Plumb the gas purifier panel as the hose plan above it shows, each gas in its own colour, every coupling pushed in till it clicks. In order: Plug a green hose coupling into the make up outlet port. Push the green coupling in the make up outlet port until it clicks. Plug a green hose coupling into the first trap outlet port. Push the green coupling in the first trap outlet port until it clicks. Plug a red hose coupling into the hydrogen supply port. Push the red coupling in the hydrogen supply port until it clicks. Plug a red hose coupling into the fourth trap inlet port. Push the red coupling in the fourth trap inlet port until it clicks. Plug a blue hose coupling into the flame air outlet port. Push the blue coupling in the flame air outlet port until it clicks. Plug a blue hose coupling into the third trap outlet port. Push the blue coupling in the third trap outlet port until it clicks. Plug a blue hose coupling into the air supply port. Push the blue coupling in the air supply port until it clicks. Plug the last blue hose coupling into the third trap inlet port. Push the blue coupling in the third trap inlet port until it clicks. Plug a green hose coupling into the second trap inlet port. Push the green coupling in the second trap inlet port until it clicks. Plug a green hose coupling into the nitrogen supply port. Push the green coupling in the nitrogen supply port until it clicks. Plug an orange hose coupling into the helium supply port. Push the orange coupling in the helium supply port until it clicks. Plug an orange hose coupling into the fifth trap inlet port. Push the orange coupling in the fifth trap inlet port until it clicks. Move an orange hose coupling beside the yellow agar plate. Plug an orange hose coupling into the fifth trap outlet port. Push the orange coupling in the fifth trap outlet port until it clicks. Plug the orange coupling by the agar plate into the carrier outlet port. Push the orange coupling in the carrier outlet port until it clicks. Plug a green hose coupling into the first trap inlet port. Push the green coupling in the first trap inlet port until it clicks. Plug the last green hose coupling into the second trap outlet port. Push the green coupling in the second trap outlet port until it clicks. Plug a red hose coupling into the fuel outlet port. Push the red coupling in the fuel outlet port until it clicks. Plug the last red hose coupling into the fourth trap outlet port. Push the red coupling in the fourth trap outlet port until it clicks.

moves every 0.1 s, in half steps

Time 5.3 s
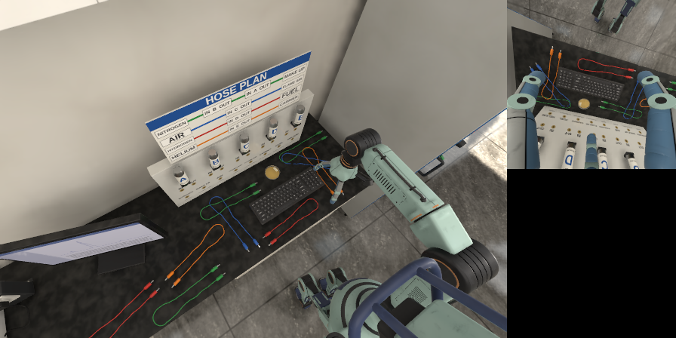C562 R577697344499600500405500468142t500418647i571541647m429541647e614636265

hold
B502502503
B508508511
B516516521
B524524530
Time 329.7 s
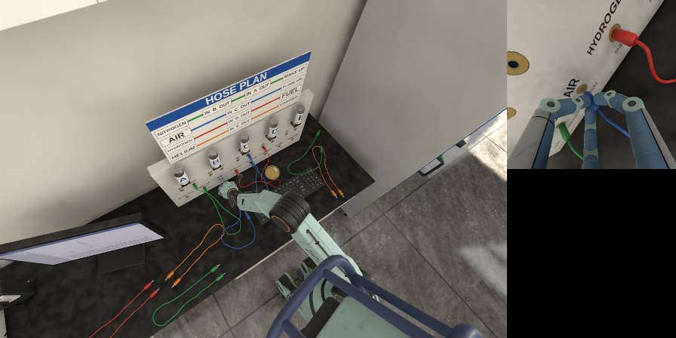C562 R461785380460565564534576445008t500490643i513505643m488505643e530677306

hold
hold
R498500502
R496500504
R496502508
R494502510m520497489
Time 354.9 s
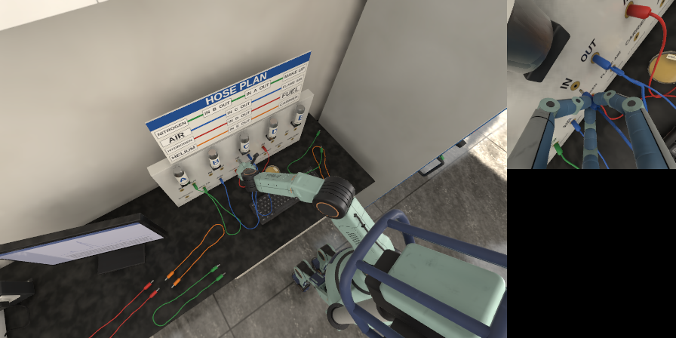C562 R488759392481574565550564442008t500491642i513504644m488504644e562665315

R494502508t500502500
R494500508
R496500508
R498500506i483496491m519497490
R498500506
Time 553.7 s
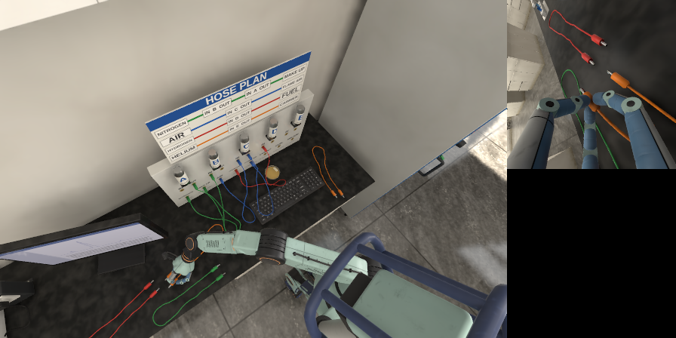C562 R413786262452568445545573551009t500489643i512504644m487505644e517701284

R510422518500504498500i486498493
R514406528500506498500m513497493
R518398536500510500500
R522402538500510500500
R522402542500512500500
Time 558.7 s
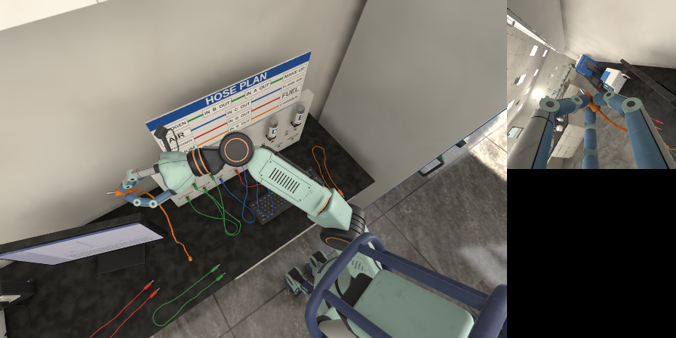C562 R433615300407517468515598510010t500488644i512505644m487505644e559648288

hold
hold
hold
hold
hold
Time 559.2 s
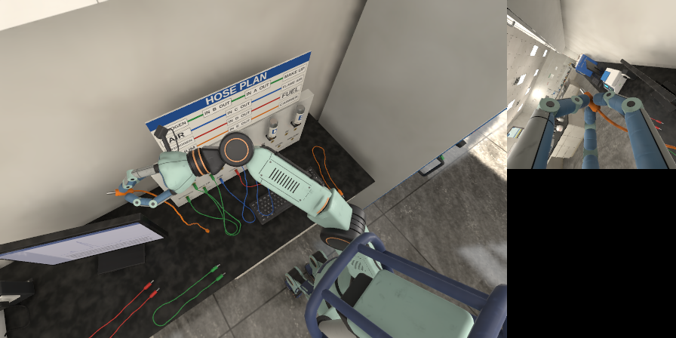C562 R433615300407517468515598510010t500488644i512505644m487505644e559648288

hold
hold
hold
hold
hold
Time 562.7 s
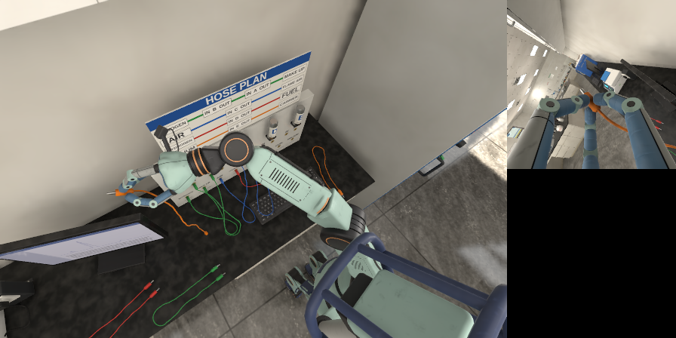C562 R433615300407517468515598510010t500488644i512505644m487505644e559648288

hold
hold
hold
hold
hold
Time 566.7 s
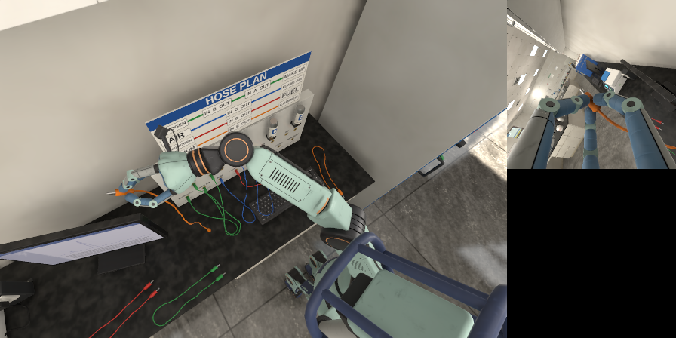C562 R433615300407517468515598510010t500489643i512505644m487505644e559648288

hold
Rm516498492
hold
hold
hold
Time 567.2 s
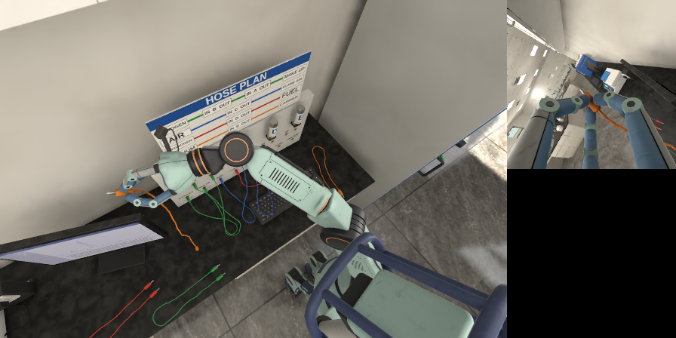C562 R433615300407517468515598510009t500489643i512505644m487505644e559648288

hold
Rt501500500
hold
hold
hold
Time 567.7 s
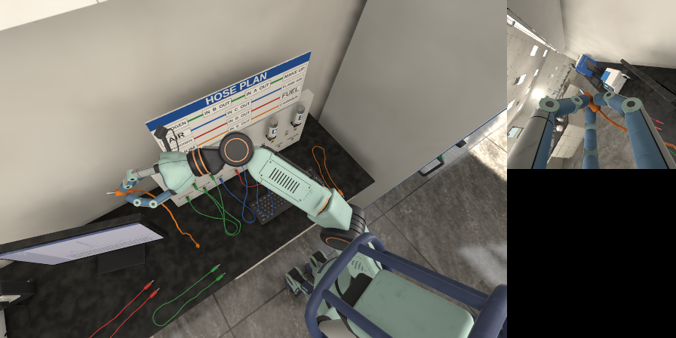C562 R433615300407517468515598510010t500488643i512505644m487505644e559648288

hold
hold
hold
hold
hold
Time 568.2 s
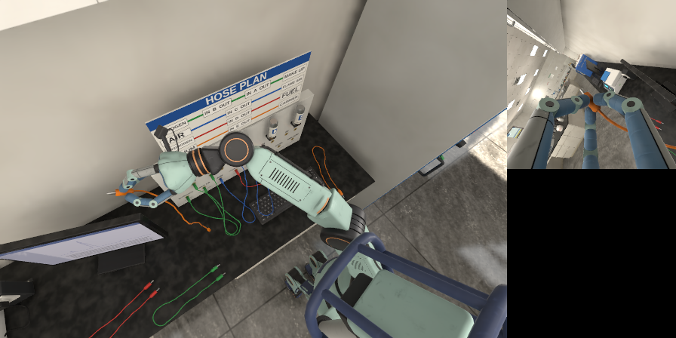C562 R433615300407517468515598510010t500488643i512505644m487505644e559648288

hold
hold
hold
hold
hold
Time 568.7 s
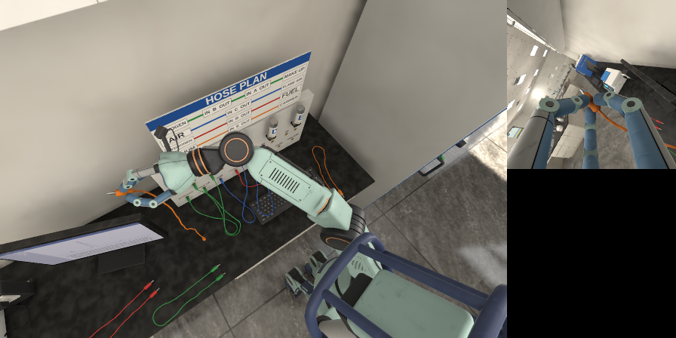C562 R433615300407517468515598510010t500488643i512505644m487505644e559648288

hold
hold
hold
hold
hold
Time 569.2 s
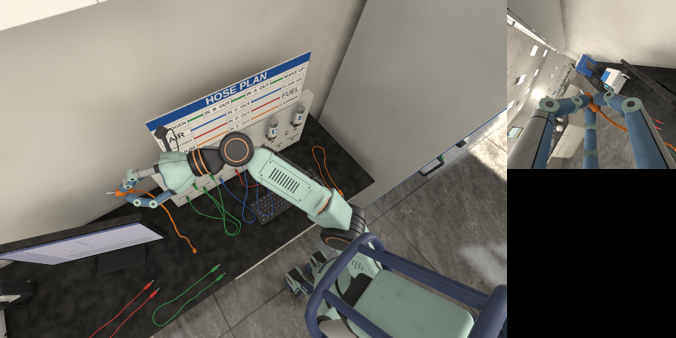C562 R433615300407517468515598510010t500488643i512505644m487505644e559648288

hold
Rm516497492
hold
Rt500499500
hold
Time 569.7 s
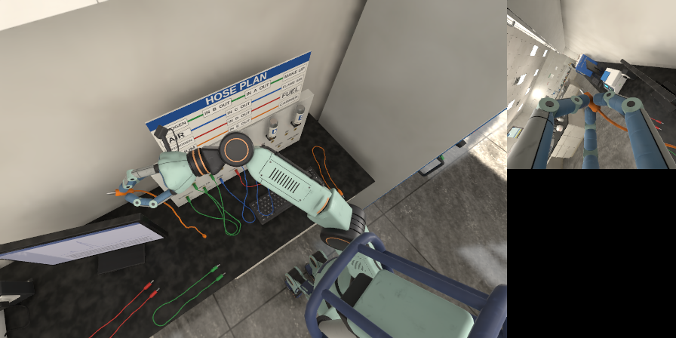C562 R433615300407517468515598510010t500488643i512505644m487505644e559648288

hold
Rt500504498i489495494m512496495
hold
Rt500504498m512496494
Ri487497494
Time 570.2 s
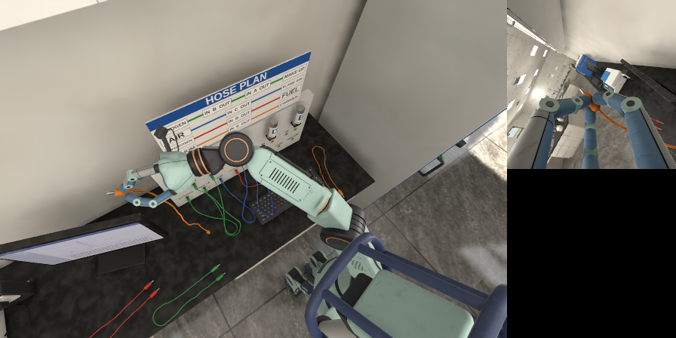C562 R433615300407517468515598510009t500490642i512503644m487505644e559648288

Rt500502499
hold
Rm512497494
Ri487498494
hold
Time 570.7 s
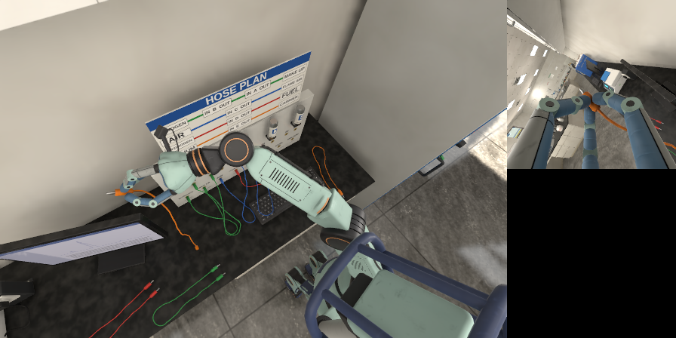C562 R433615300407517468515598510008t500490642i512504644m487504644e559648288

Ri487498493
hold
hold
Rm513498494
Rt500501500i487499494
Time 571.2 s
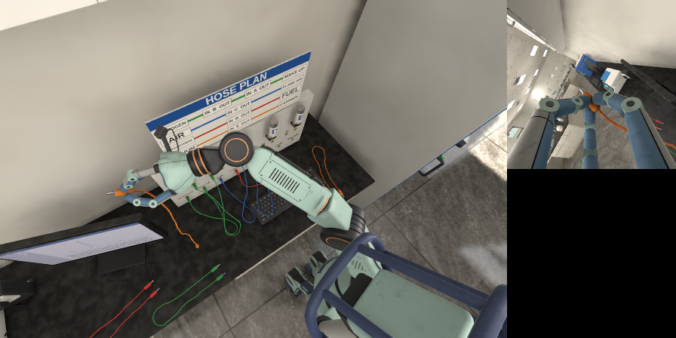C562 R433615300407517468515598510008t500490642i512504644m487504644e559648288

hold
hold
Ri486499493m513498493
hold
Rm514498493
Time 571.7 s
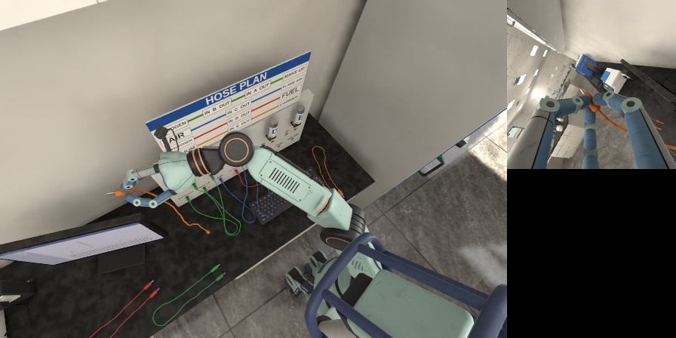C562 R433615300407517468515598510009t500490643i512504644m486505644e559648288

hold
hold
hold
hold
hold
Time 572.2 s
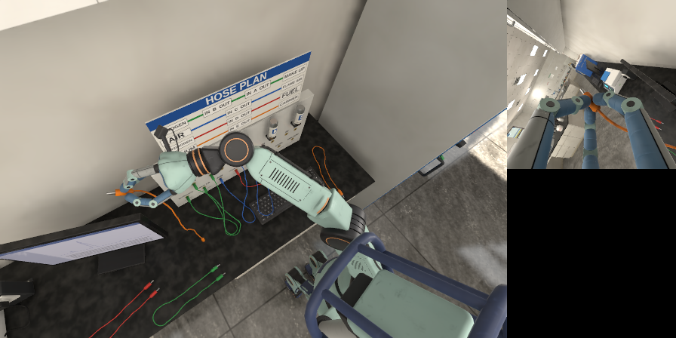C562 R433615300407517468515598510009t500490642i512504644m487505644e559648288

hold
hold
hold
Ri486499493m515498493
hold
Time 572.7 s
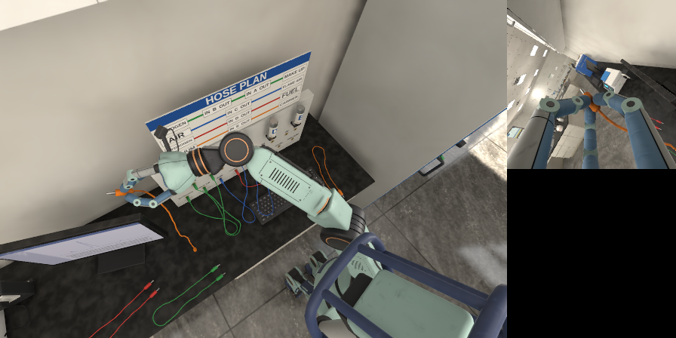C562 R433615300407517468515598510009t500490642i512505644m487505644e559648288

hold
hold
Ri485499493
Rt500499500
hold
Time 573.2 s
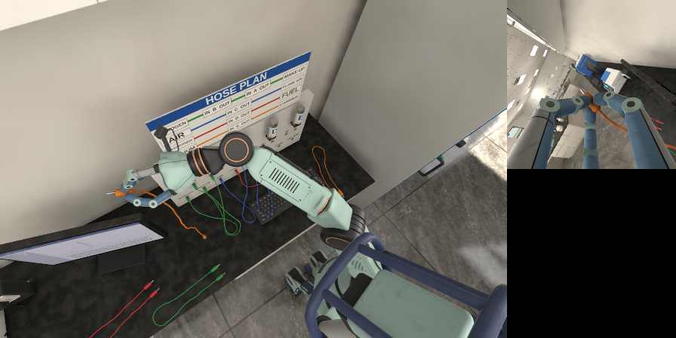C562 R433615300407517468515598510009t500490642i512505644m487505644e559648288

hold
hold
hold
hold
Rm515498492
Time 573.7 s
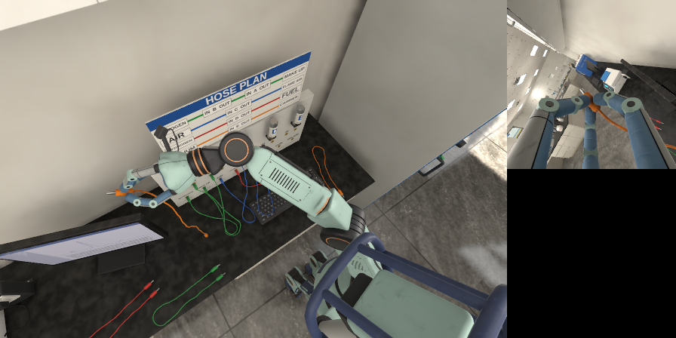C562 R433615300407517468515598510009t500489642i512505644m487505644e559648288

hold
hold
hold
hold
Ri485498492
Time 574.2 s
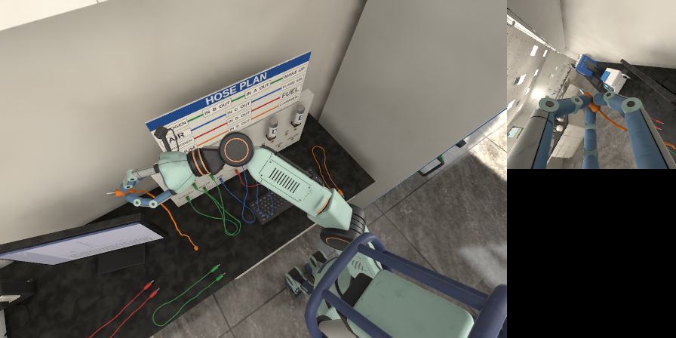C562 R433615300407517468515598510009t500489642i512505644m487505644e559648288

hold
Rm516498492
hold
Rt500499501
hold
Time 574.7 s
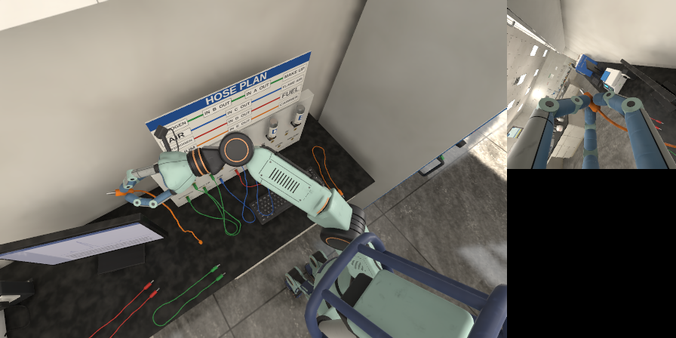C562 R433615300407517468515598510009t500489643i512505644m487505644e559648288

hold
hold
Rt500501500
hold
hold
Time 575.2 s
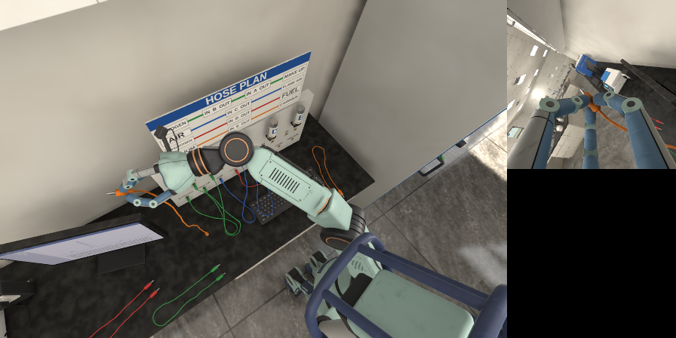C562 R433615300407517468515598510009t500489643i512505644m487505644e559648288

hold
hold
hold
hold
hold
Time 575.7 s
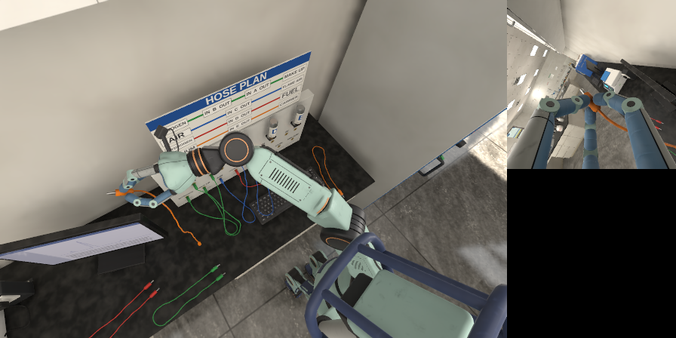C562 R433615300407517468515598510009t500489643i512505644m487505644e559648288

hold
Ri485499492
hold
hold
hold
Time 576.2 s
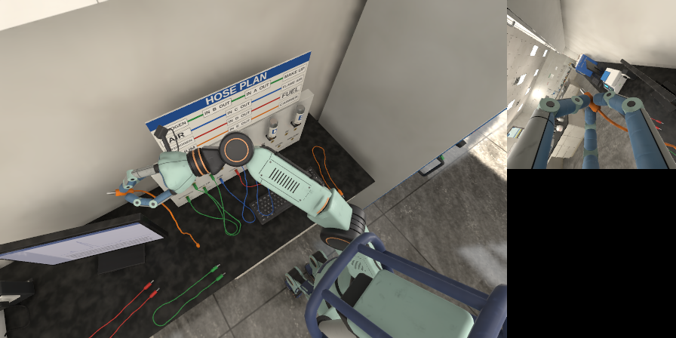C562 R433615300407517468515598510009t500489643i512505644m487506644e559648288

hold
hold
R514486510498502500500
R530470520496506502500
R548456530496510504500
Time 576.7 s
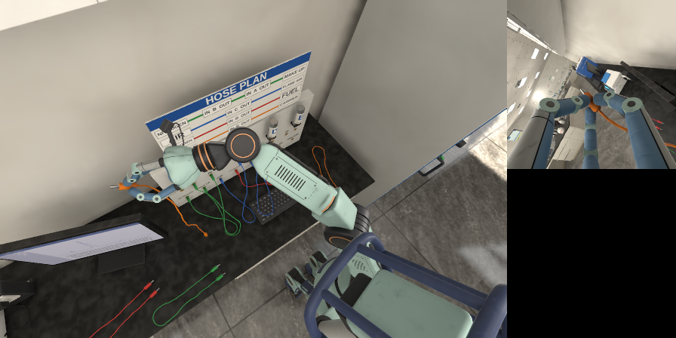C562 R436612302406516469514599508009t500489643i512505644m487506644e561647288

R560448536496512504500
R564446540496512504500
R566452544498514502500
R570456546498514502500
R574462546498514500500
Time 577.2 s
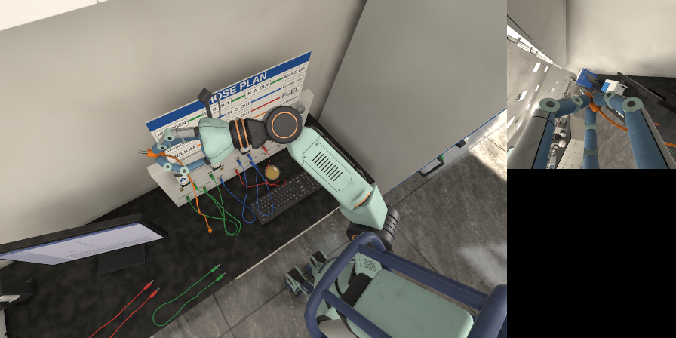C562 R455598315402512481511599503009t500489643i512505644m487506644e574641287

R574472548500514498500
R576478552500512496500
R576484552500510494500
R576490550500510494500
R578494550498508494500i484499493
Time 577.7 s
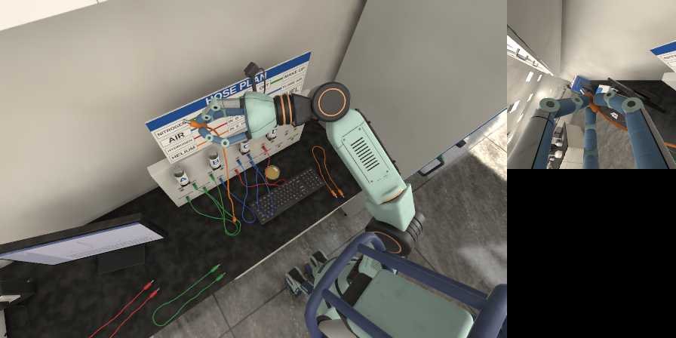C562 R477593329402515491515599501009t500489643i512505644m487506644e585637285

R578496552498506492500
R578498554500506494500
R576500554500506494500
R578500552500506496500
R578500552500506496500
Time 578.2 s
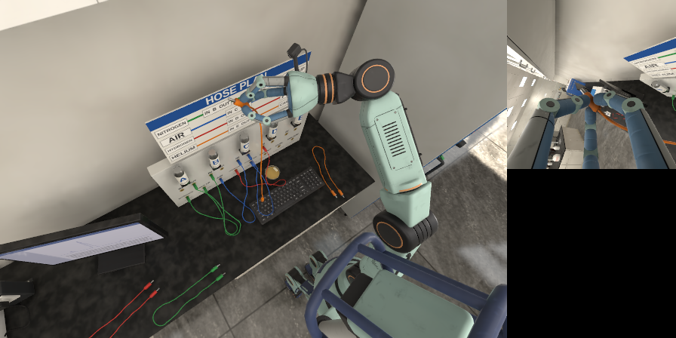C562 R496593342402520496520598500009t500489643i512505644m487506644e591636286

R578500552500508498500
R578500552500512498500
R578500552500516498500
R578500550500518498500
R578500550500520496500
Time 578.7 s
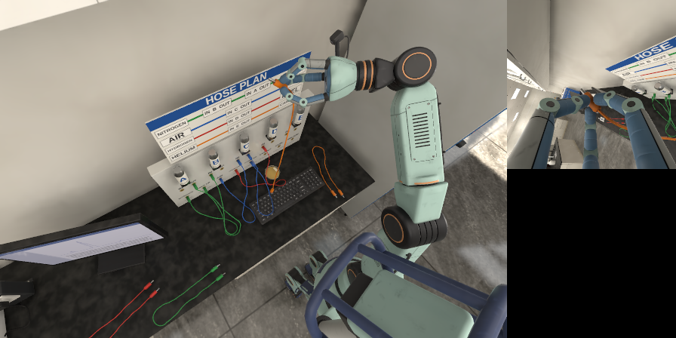C562 R520593357403522510522598497009t500489643i512505644m487506644e595636287

R578500552500524496500
R578502554500526496500i484498492
R576500550500526498500
R576500552500526498500
R576500552500526498500
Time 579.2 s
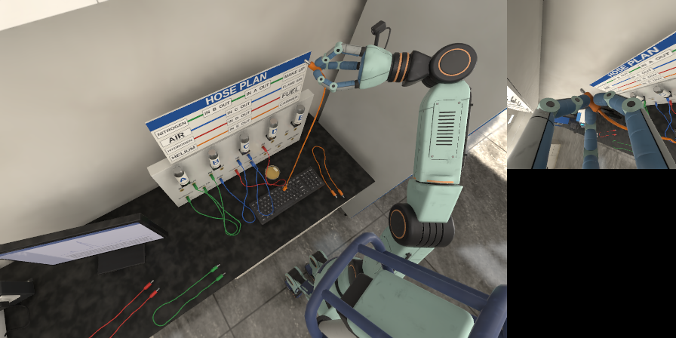C562 R542593371408524532523597491009t500489643i512505644m487506644e599635287

R578502554500526498500
R578502552500526498500
R578500552500524500500
R578500552502524500500
R576502552502524502500
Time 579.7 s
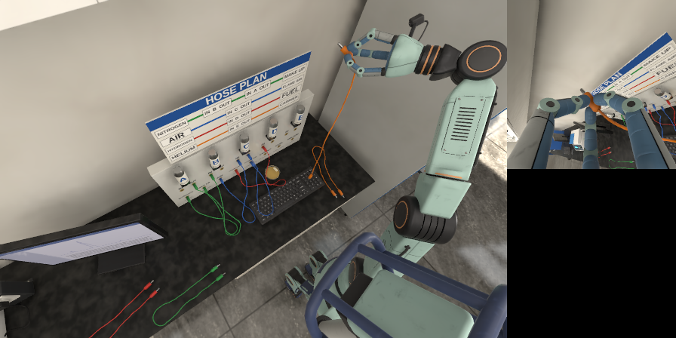C562 R564593386418524552520597487009t500489643i512505644m487506644e603636290

R576502552502524502500
R576502552504524502500
R576504552506524502500
R578508550504522502500
R578512550504520502500
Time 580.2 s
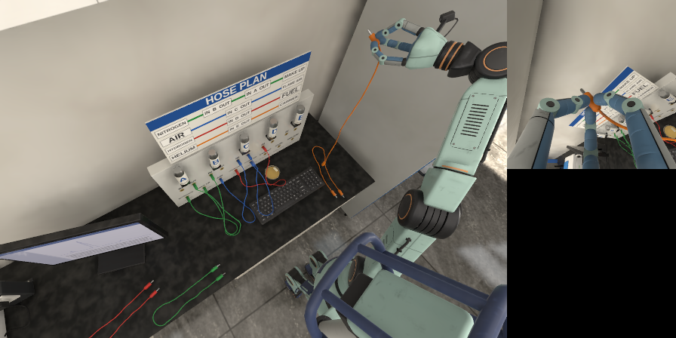C562 R583594399429521567516598486009t500489643i512505644m487506644e608638294

R576518552504518500500
R574522550502516498500
R572530548502512498500
R566534544500510498500
R540524528
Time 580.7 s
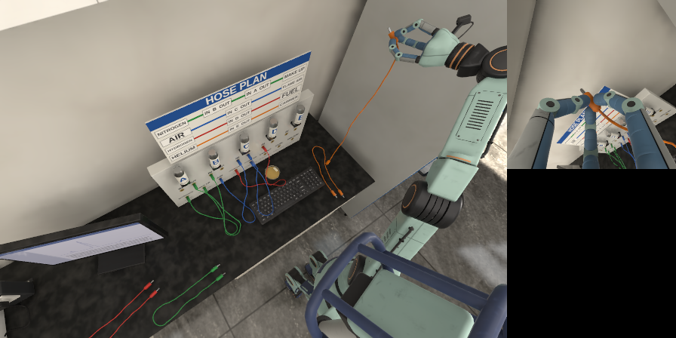C562 R605601413439521577515598485009t500489643i512505644m487506644e615641301

hold
hold
hold
hold
hold
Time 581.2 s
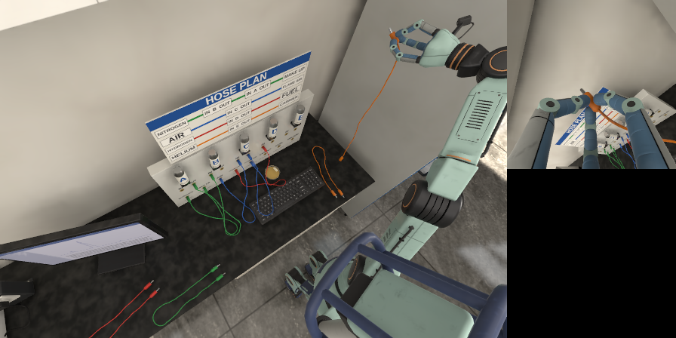C562 R605602414439521577515598486009t500489643i512505644m487506644e616641302

Rm516498493
hold
R500500500
R516516512500502498500t500503498i489495494m511495494
R542540528498504498500
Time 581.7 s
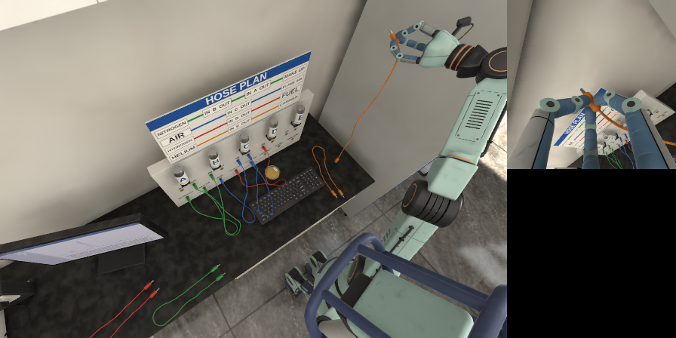C562 R607604415440521577516598485009t500490643i512505644m487505644e616642302

R554560538494506496500
R548572536492504496500i488497494m512497494
R526584528488500496500
R502594518484498494500
R478596506482498492500
